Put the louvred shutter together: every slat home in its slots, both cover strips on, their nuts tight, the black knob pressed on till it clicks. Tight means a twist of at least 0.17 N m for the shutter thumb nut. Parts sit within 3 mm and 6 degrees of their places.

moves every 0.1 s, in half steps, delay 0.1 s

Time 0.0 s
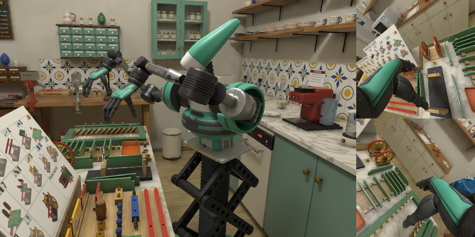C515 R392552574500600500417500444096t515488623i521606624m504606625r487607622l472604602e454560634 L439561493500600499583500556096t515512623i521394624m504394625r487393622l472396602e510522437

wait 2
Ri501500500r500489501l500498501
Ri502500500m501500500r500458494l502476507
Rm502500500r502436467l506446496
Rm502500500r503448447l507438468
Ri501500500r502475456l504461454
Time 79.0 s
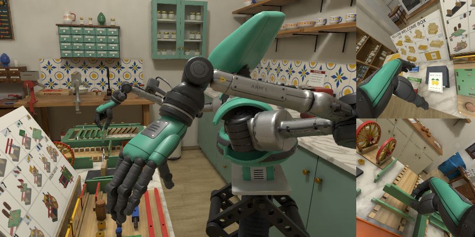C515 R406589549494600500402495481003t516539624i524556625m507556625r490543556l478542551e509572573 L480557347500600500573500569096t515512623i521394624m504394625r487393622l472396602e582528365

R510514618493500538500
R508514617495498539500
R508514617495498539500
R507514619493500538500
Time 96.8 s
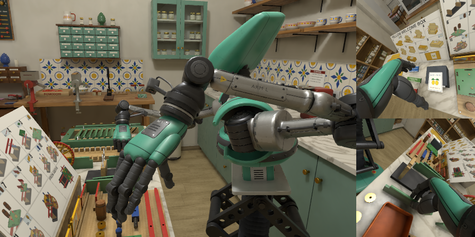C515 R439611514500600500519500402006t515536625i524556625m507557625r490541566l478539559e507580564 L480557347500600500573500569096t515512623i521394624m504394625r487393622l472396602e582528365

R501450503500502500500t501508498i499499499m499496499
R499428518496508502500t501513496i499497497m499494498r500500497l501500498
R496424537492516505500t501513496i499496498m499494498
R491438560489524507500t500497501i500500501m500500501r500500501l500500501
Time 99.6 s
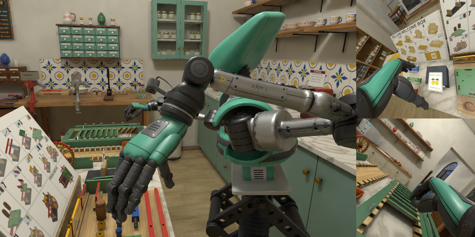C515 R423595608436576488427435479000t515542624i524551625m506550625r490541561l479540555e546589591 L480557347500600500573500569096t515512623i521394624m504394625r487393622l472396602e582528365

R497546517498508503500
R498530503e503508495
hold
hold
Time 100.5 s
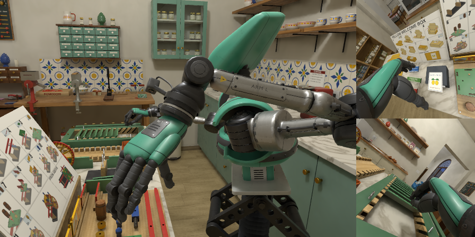C515 R423603611434575490427434482000t515542624i524551625m506550625r490541561l479540555e546592589 L480557347500600500573500569096t515512623i521394624m504394625r487393622l472396602e582528365

R512482430513468489500t500490500i501509500m500511500r500498504
R512486423514464488500i500507500r500499503
R513490421514464488500t500496500l500500501
R513492421516464489500r500501501
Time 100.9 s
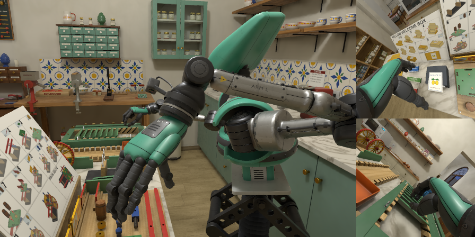C515 R425599597442580484429441461013t515533624i524561625m506561625r490539564l479540558e546589590 L480557347500600500573500569096t515512623i521394624m504394625r487393622l472396602e582528365

R513492421516464489500r500501501
R511496420516462489500l500499501
R511498420514462488500
R511502420514464488500
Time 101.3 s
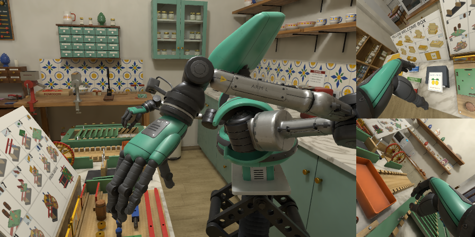C515 R428598581454586480437452438015t515532624i524562625m506562625r490540566l478540559e542587590 L480557347500600500573500569096t515512623i521394624m504394625r487393622l472396602e582528365

R511502420514464488500e467486492
R512502418516464489500
R514500419516462489500
R512502418516462489500
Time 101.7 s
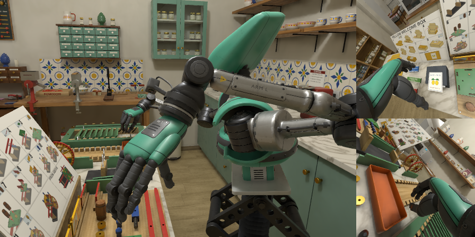C515 R430599565466592480452464420015t515532624i524562625m506562625r490540566l478539559e535585589 L480557347500600500573500569096t515512623i521394624m504394625r487393622l472396602e582528365

R511502420514464488500
R511502420514464488500
R512502418514464488500
R512502418516464489500
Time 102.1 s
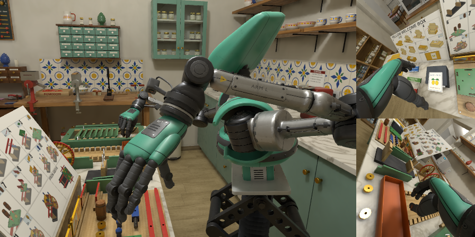C515 R433600549479596483472477407015t515532624i524562625m506562625r490540566l478539559e526583584 L480557347500600500573500569096t515512623i521394624m504394625r487393622l472396602e582528365

R512502418516464489500
R512502418516464489500
R512502418514464488500
R511506420514464488500
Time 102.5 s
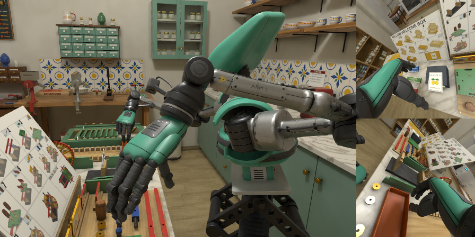C515 R436600535489599488492488401015t515532624i524562625m506562625r490540566l478539559e516580576 L480557347500600500573500569096t515512623i521394624m504394625r487393622l472396602e582528365

R511510425513466489500
R510516438511474493500
R506518455509482494500
R505514477505490496500
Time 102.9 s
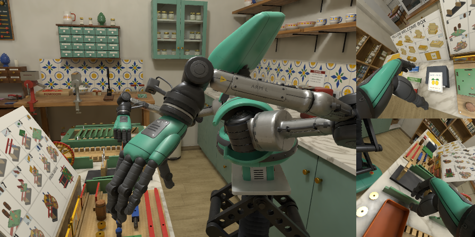C515 R439602518499600498518498402015t515532624i524562625m506562625r490540566l478539559e507578566 L480557347500600500573500569096t515512623i521394624m504394625r487393622l472396602e582528365

hold
hold
hold
hold
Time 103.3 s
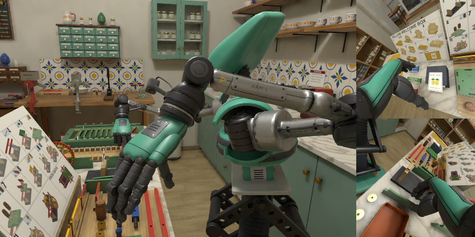C515 R439604515501600500522500402015t515532624i524562625m506562625r490540566l478539559e505577563 L480557347500600500573500569096t515512623i521394624m504394625r487393622l472396602e582528365

R498512499e502498504
R498524499
R498526499
R500522500
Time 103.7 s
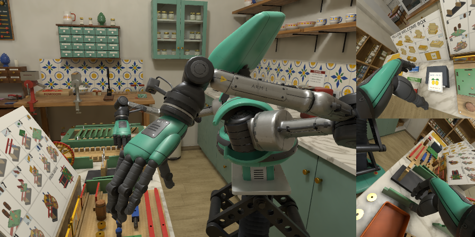C515 R439607515501600500522500402015t515532624i524562625m506562625r490540566l478539559e505577564 L480557347500600500573500569096t515512623i521394624m504394625r487393622l472396602e582528365

R500518500
R500516500t500503500i500497500m500498500
R500510500t500505500i500495500m500496500
R500506500i500495500m500496500
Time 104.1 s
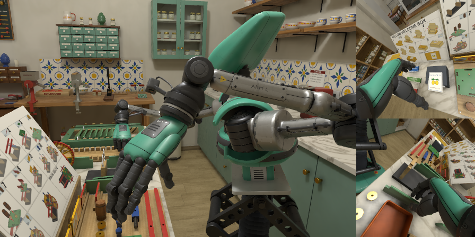C515 R439611515501600500522500402013t515533624i524561626m506561625r490540566l478539559e506579564 L480557347500600500573500569096t515512623i521394624m504394625r487393622l472396602e582528365

Rt500505500i500494500m500495500
Rt500504500i500494500m500495500
R500498500t500503500i500497500m500495500
Rt500502499m500499500
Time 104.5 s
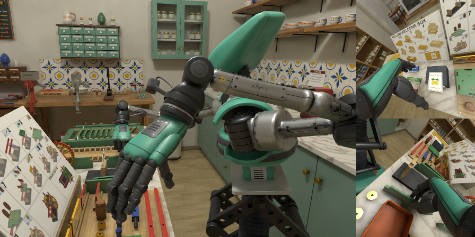C515 R439611515500600500522500402004t515536625i524555626m506556626r490540566l478539559e506579564 L480557347500600500573500569096t515512623i521394624m504394625r487393622l472396602e582528365

Rt501508497i499496498m500499498r500500499l501500499
R500496500t501513495i498494497m500497497r500500497l501500497
R500482500t501515495i498493497m500495497
R500464500t501513496m500494498r500500497
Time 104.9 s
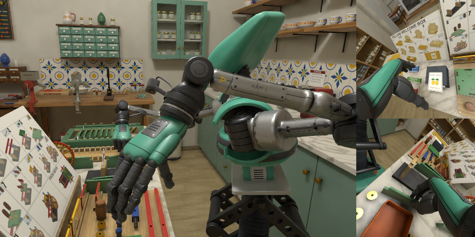C515 R439611515501600500522500402003t515538624i524555626m506557625r490540564l479539558e506579564 L480557347500600500573500569096t515512623i521394624m504394625r487393622l472396602e582528365

R500450500r500500497l501501498
R502446501t502512496m499494497l501501498
R502450501502498501500r500500497l500501498
R500462500
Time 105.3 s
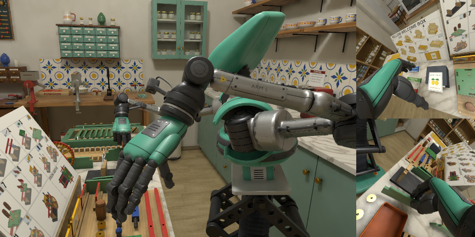C515 R439601515500600500522500402003t515538624i524555625m506556625r491540561l479540555e505576564 L480557347500600500573500569096t515512623i521394624m504394625r487393622l472396602e582528365

R501478498r499500497l500500498
hold
R500498500r500501498l500501498
hold
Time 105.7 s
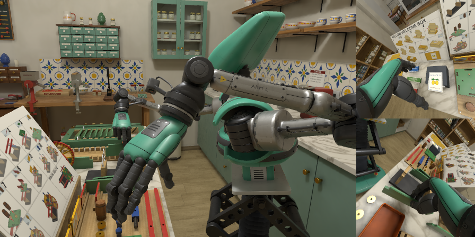C515 R439598515500600500523500403003t515538624i524555626m506556625r490540558l479540553e504574563 L480557347500600500573500569096t515512623i521394624m504394625r487393622l472396602e582528365

hold
R499492518496508502500r499501499l500501499
R496484537492516505500
R493480561488526509500
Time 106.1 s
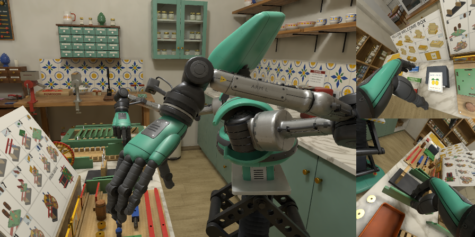C515 R438597517499600499519499402003t515538624i524555626m506556625r490542557l478542552e504574564 L480557347500600500573500569096t515512623i521394624m504394625r487393622l472396602e582528365

R491482572485532509500r500501499
R490486578485534509500
R490490578485534509500
R490494578484534511500e551512550
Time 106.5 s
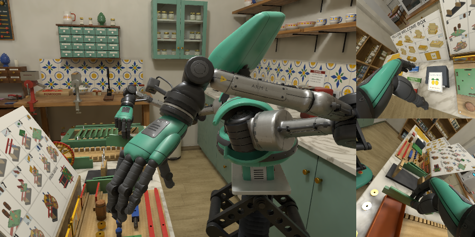C515 R436593531491599490499490401003t515538624i524555626m506556625r490542556l478542551e511577573 L480557347500600500573500569096t515512623i521394624m504394625r487393622l472396602e582528365

R489494580484536511500
R489494580486536512500
R490494578487536511500
R490498578485534509500
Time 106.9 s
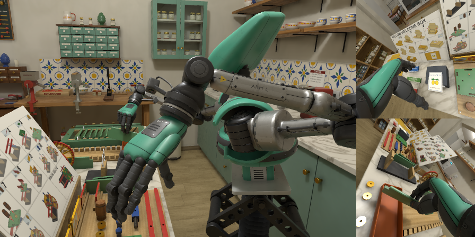C515 R433592547480597483475479405003t515538624i524555626m506556625r490542556l478542551e521579582 L480557347500600500573500569096t515512623i521394624m504394625r487393622l472396602e582528365

R488498577484534511500
R488500577484534511500
R491500576486536512500
R491502576487536511500
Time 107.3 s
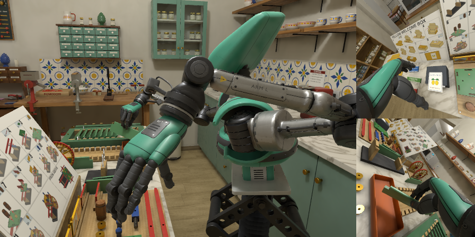C515 R431592562469593479456466417003t515538624i524555626m506556625r490542556l478542551e530582588 L480557347500600500573500569096t515512623i521394624m504394625r487393622l472396602e582528365

R491502576487536511500
R488502577484534511500
R488502577484534511500
R488502577484534511500e531506510
